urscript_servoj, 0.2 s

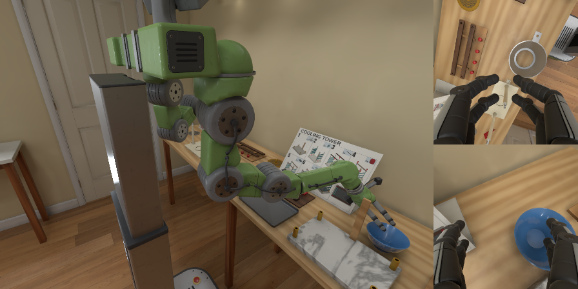R joints 13 -3 63 32 149 61 -85, 676 -388 97, 58 -34 -74, -50 -87 1, 126, tips 18 -74 147, 18 74 147, -18 74 147, -18 -74 147. L joints 28 11 91 19 109 165 98, 513 411 311, 7 -3 -100, -94 -34 -5, 21, tips 18 19 147, 18 -19 147, -18 -19 147, -18 19 147. Torso joints 746. Base. Camera -192 -584 668, 50 76 -41, 84 -55 1
servoj([0.2319, -0.0515, 1.0928, 0.5620, 2.6037, 1.0573, -1.4782]) # right
rq_move(0) # right
set_thumb([0.018, -0.074, 0.147]) # right
set_index([0.018, 0.074, 0.147]) # right
set_middle([-0.018, 0.074, 0.147]) # right
set_ring([-0.018, -0.074, 0.147]) # right
servoj([0.4933, 0.1894, 1.5943, 0.3263, 1.9038, 2.8753, 1.7181]) # left
rq_move(212) # left
set_thumb([0.018, 0.019, 0.147]) # left
set_index([0.018, -0.019, 0.147]) # left
set_middle([-0.018, -0.019, 0.147]) # left
set_ring([-0.018, 0.019, 0.147]) # left
set_torso([0.746])
set_base([0.000, 0.000, 0.0000])

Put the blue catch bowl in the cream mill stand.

servoj([0.2204, -0.0484, 1.0889, 0.5647, 2.5470, 1.0816, -1.4094]) # right
